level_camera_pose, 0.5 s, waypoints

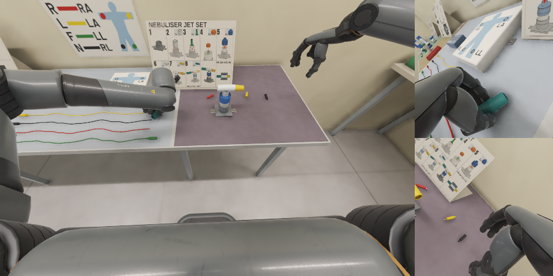R 343 267 492, 1 100 0, -29 0 96, 58, tips 17 10 123, 27 83 125, 6 84 125, -13 40 67. L -238 465 466, 0 100 1, 93 1 -36, 20, tips 17 -26 123, 25 -63 125, 6 -63 124, -13 -40 65. Base. Camera 483, 0 82 57, 100 0 0
R586567373501600500471500596058t500500500i500500500m500500500r500500500 L440616367500600501593501464020t500500500i500500500m500500500r500500500 B500500500

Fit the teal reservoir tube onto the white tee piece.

R586567373501600500471500596057t499499500m500501500 L441612367500600500593500463006t501493498i500505499m500503499r500500495
